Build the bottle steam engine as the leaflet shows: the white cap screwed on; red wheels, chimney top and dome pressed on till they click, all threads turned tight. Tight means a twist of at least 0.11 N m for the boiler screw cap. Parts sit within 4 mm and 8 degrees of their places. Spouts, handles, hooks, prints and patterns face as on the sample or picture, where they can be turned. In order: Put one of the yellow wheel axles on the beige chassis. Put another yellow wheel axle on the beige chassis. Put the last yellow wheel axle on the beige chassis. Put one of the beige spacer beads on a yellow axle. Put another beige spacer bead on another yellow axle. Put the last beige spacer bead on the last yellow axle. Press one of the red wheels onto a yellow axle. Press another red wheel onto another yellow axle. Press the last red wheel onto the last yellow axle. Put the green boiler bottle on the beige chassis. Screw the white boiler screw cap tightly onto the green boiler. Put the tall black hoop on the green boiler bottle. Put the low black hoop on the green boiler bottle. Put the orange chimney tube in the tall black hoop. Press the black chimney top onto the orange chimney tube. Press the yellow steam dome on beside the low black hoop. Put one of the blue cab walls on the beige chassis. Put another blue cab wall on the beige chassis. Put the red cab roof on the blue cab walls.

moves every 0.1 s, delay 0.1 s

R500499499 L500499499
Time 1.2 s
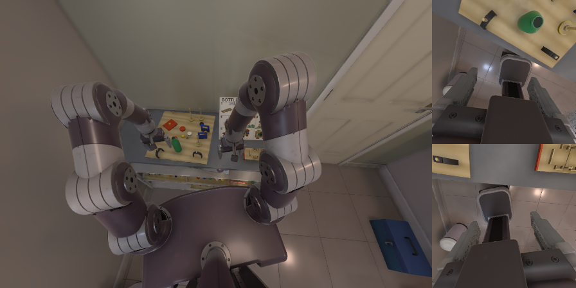C558 R509660331500600499598500518094e519539304 L418662346500600501598500518094e427551304

B501501496
B504504485
B508507470
R500500500 B512510457
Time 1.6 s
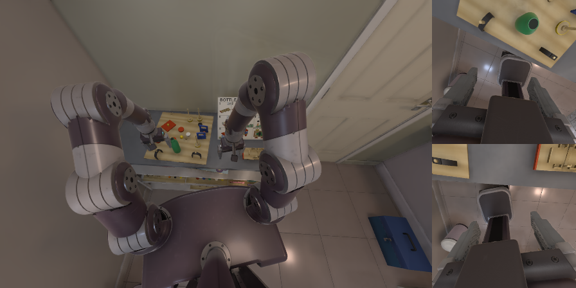C558 R509660332500600499598500518094e519539305 L418662347500600501598500518094e427551305

B515513445
B518515436
B520515431
B520516429
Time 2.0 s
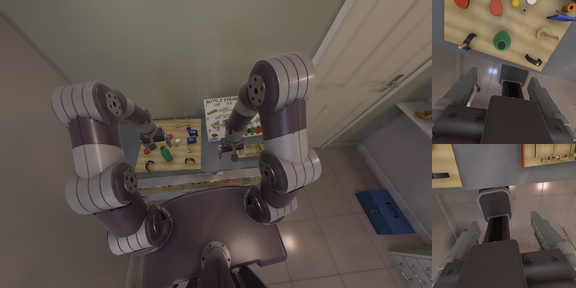C558 R509660331500600499598500518094e519539305 L418662347500600501598500518094e427551302

B519516430
B519515434
B517513442
B513511451
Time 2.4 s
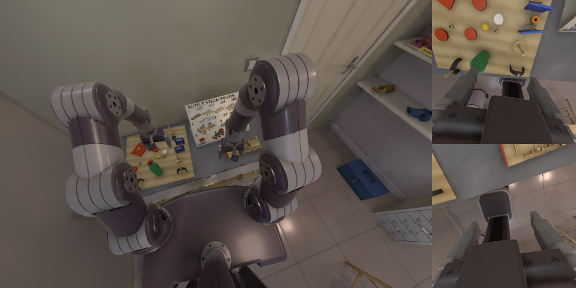C558 R510660331500600499598500518094e519539304 L418662346500600501598500518094e427551302

B509508464
B506505479
hold
hold
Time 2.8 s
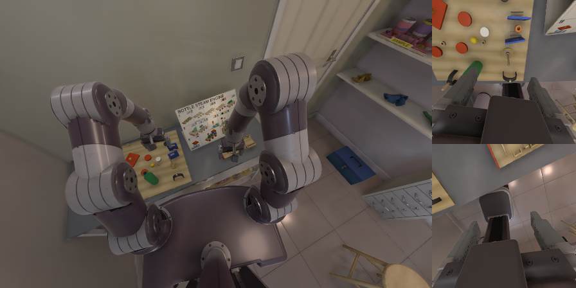C559 R510660331500600499598500518094e520539304 L418662346500600501598500518094e428551303

B500500500
R501503499e500504501 L501502499e500504501
R500510500e500511501 L500510500e500511501
R500518500e500518501 L500518500e500519501
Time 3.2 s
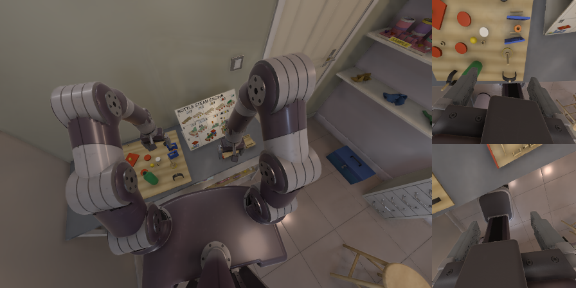C558 R509661331500600499598500518094e519538305 L418662346500600501598500518094e427551304

R500522499e499522502 L500522499e500523501
R500523499e499523503 L500523499e500523502
R500521499e500521501 L500521499e500521501
R501515499e502518496 L501515499e501518498
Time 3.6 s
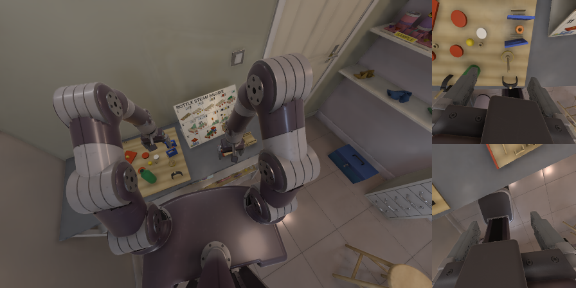C558 R509662331500600499598500518094e519540305 L418664346500600501598500518094e427552305

R501506499e502510496 L501506499
hold
hold
hold
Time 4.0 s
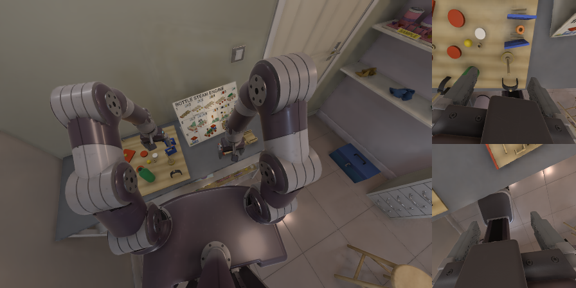C558 R509660331500600499598500518094e519539304 L418662346500600501598500518094e427551304

R500500499
L500499499
R501494498 L500494498
R501489499 L501490498
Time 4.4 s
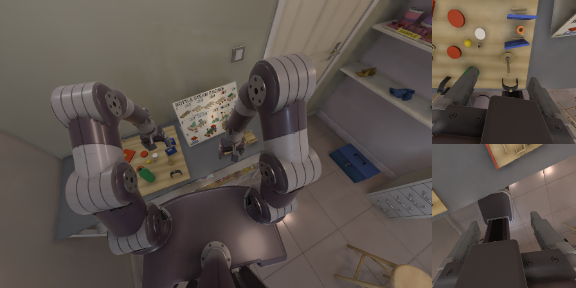C559 R510660331500600499598500518094e520538303 L418662346500600501598500518094e428551303

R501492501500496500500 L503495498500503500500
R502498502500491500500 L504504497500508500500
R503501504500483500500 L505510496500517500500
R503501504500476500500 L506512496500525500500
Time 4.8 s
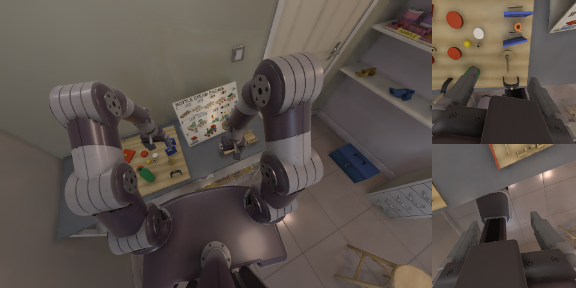C558 R510658332500600499596501528094e520537303 L419662346500600501600500509094e428550304

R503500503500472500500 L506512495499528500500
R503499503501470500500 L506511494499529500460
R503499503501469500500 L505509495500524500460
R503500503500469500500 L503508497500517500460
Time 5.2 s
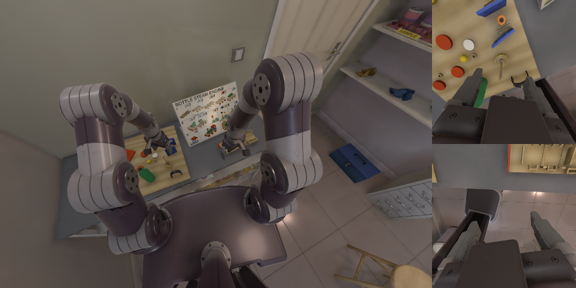C558 R511658334500600499576501565094e521538303 L422667344500600499595500468062e429553306

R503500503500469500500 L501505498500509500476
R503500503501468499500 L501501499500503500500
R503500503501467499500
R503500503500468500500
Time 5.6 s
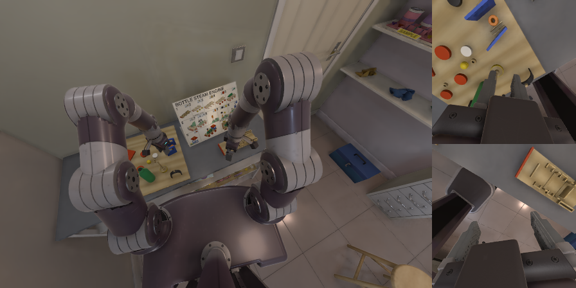C558 R512658336500600500530500595094e521538304 L422669343500600499590500456030e429554307

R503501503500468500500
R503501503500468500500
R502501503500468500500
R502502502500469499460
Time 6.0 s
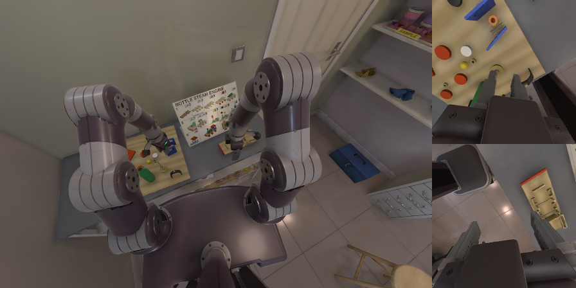C558 R513659337500600499488500599094e522539306 L422669344500600499590500457030e429554307

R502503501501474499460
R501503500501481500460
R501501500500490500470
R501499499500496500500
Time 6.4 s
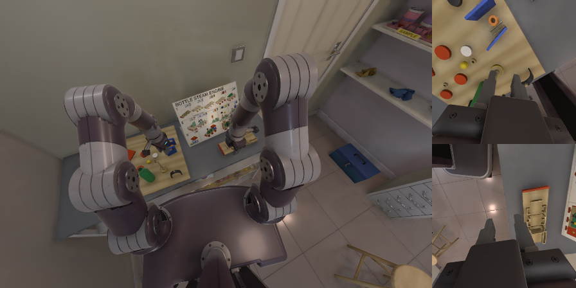C558 R514660338500600500454500589025e522540307 L422669344500600499590500457030e429554307

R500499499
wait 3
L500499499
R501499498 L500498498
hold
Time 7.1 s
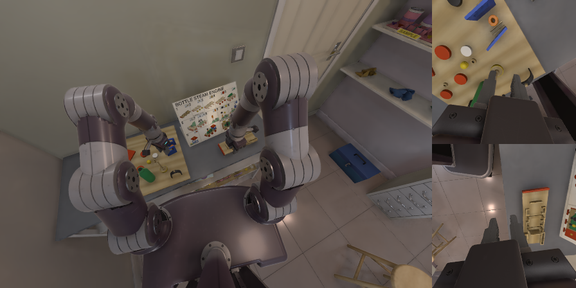C558 R514660338500600500453500588024e522540307 L422669343500600499590500457030e429554306

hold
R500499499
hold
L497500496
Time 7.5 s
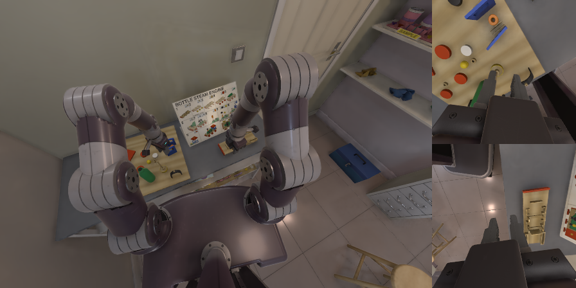C558 R514660338500600500453500588024e522540307 L422669343500600499590500457030e429554306

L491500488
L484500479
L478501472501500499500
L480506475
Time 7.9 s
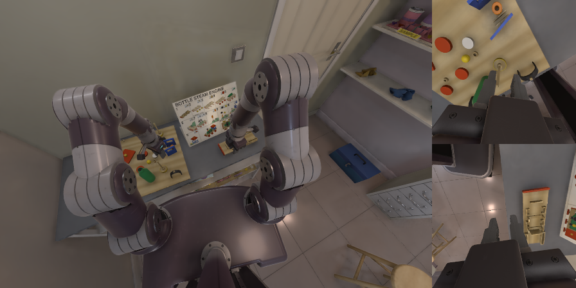C558 R514660338500600500453500588024e522540307 L415669335500600500590500456030e424552303

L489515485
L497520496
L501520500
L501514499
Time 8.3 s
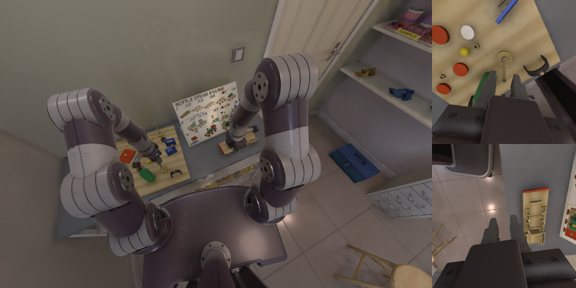C558 R514660338500600500453500588024e522540307 L413676332501600500590499457030e421555304

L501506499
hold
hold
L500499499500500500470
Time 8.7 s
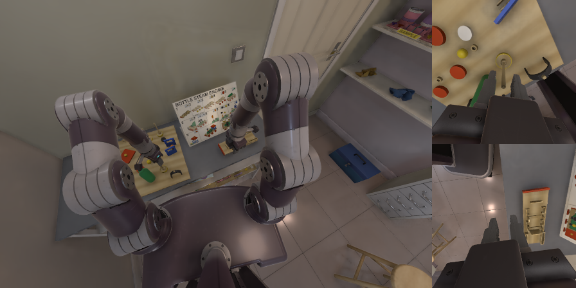C558 R514660338500600500453500588024e522540307 L413679332500600500590500457030e421558307

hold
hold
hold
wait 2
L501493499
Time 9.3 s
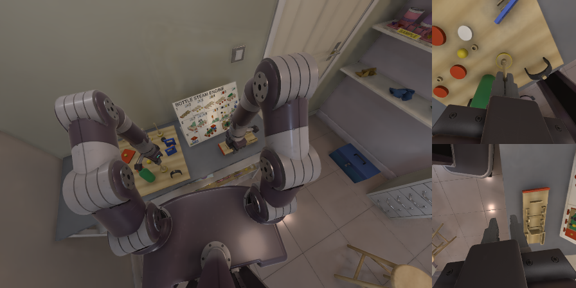C558 R514660338500600500453500588024e522540307 L413679332500600500590500457006e421558307

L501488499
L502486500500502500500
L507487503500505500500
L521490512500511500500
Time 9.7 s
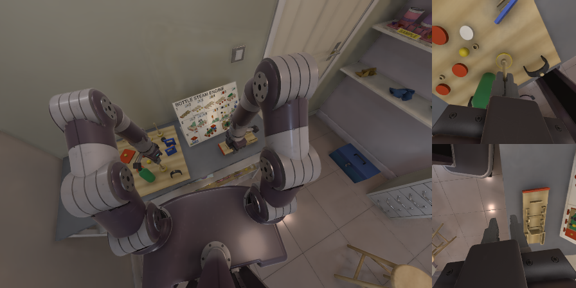C558 R514660338500600500453500588024e522540307 L413675332500600500589500455006e423555304

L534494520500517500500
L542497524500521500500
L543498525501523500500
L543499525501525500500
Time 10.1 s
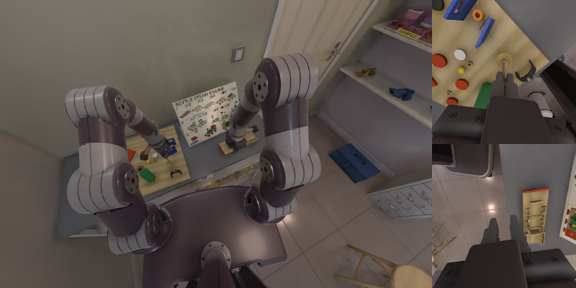C558 R514660338500600500453500588024e522540307 L426673340500600500577500436006e431555307

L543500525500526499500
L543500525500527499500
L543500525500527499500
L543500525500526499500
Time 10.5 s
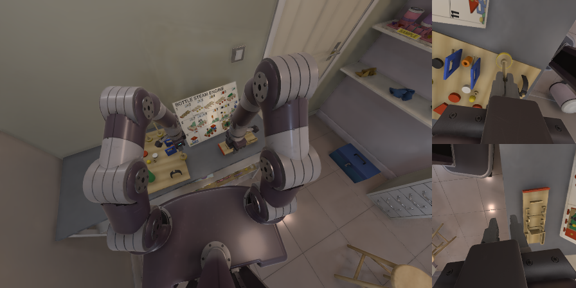C558 R514660338500600500453500588024e522540307 L445672351499600499547500412006e443559312

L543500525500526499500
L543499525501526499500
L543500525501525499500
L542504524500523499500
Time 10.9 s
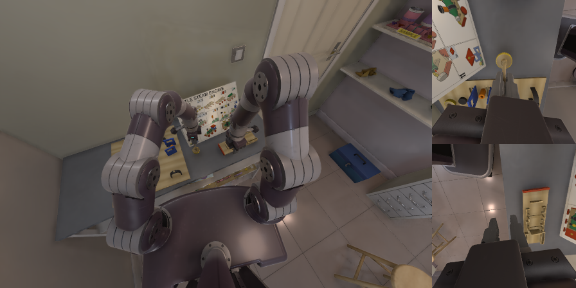C559 R514660338500600500453500588024e522540307 L464672362499600499509499400006e453565316

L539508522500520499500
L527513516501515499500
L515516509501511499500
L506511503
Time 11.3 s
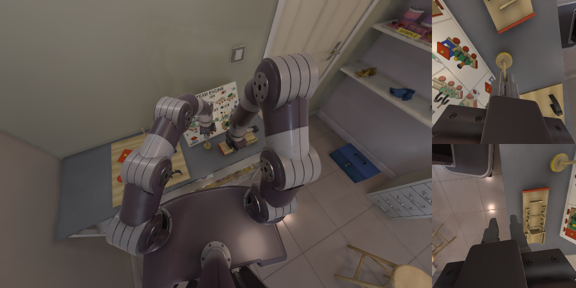C559 R514660338500600500453500588024e521540307 L479676371499600499479499402006e462576320

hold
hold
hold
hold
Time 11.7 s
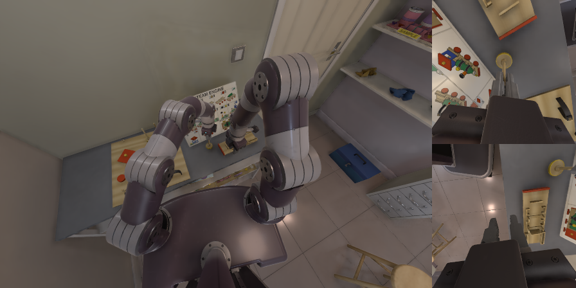C559 R514660338500600500453500588024e522540307 L481679372499600500475499403006e463579321

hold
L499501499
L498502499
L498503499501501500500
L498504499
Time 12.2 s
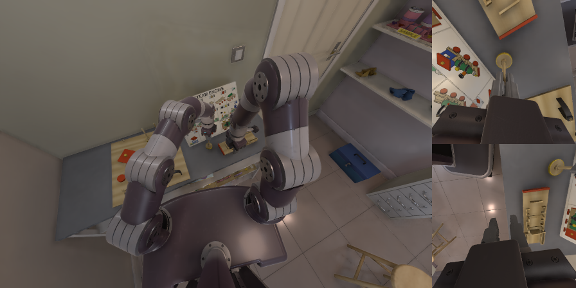C559 R514660338500600500453500588024e522540307 L481680372499600500475500403006e463579321

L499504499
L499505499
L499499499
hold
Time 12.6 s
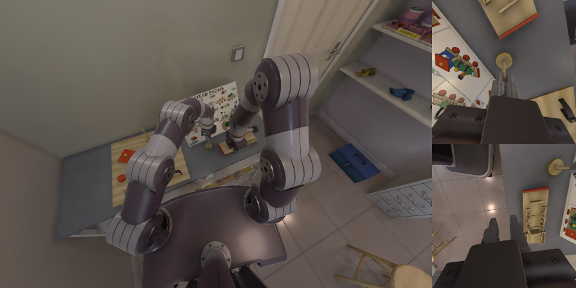C558 R514660338500600500453500588024e522540307 L481681372500600500474500403006e463580322

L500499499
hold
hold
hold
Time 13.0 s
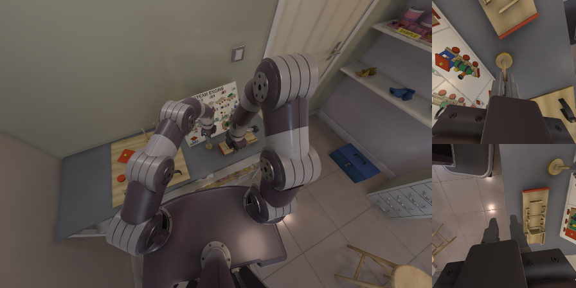C559 R514660338500600500453500588024e522540307 L481681372499600500474500403006e463580321

L499499499500500500522
hold
hold
hold
hold
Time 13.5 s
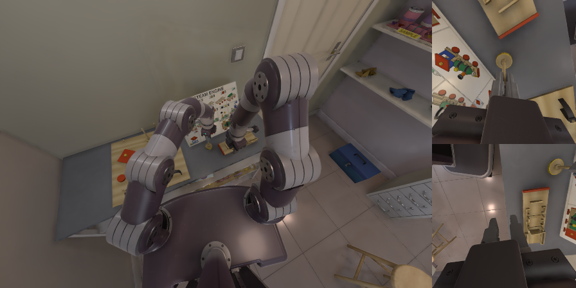C559 R514660338500600500453500588024e522540307 L481681372499600500474500403026e463580322

hold
hold
L500491499
L500480499
L499470499501497500500
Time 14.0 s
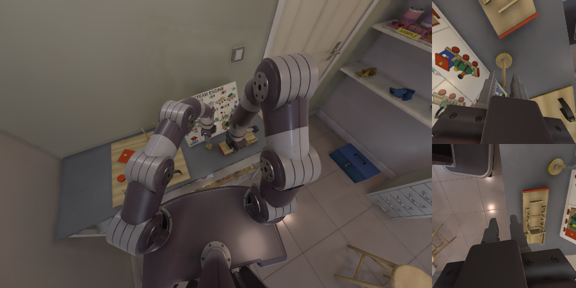C559 R514660338500600500453500588024e522540307 L481680372499600500474500403028e463579321

L498464499501494500500
L493458501501490499500
L486454504502485499500
L474459507503482499500
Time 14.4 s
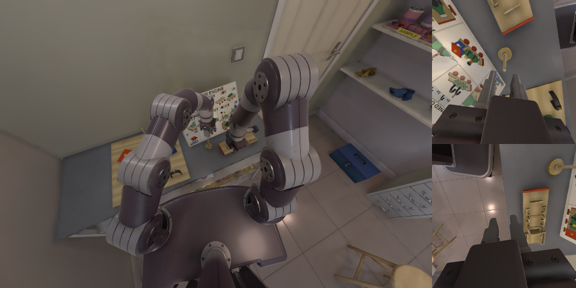C558 R514660338500600500453500588024e522540307 L479664372500600502483502402028e461569317

L462469510503480499500
L455483512502479498500
L451493513502477498500
L450497513503477498500
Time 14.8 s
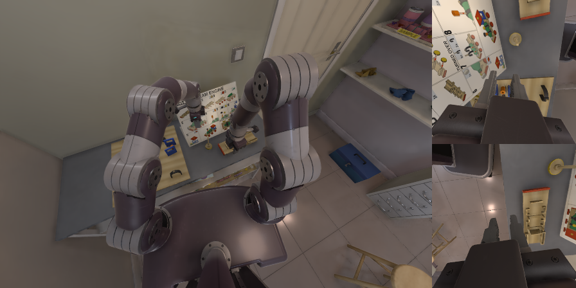C558 R514660338500600500453500588024e522540307 L465651377501600506512506401028e451560315

L449498513503477498500
L449499513503476497500
L450500513504476497500
L450500513504476497500
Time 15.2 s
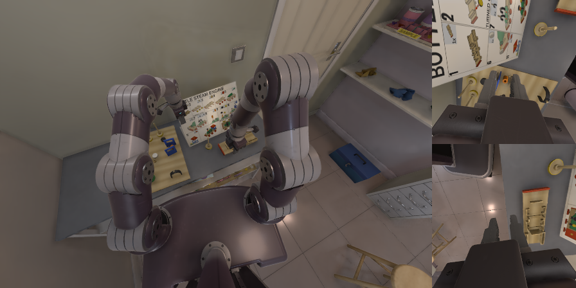C559 R514660338500600500453500588024e522540307 L440651384503599511551508414028e437562317

L449499513503476497500
L449499513503477496500
L450500513503478496500
L451503513503478496500
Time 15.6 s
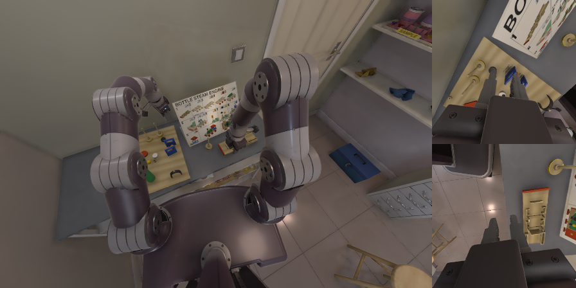C559 R514660338500600500453500588024e522540307 L420651389504599516575508435028e428565318

L452507513502479496500
L458518511502481496500
L467531509502482496500
L480534506502485497500
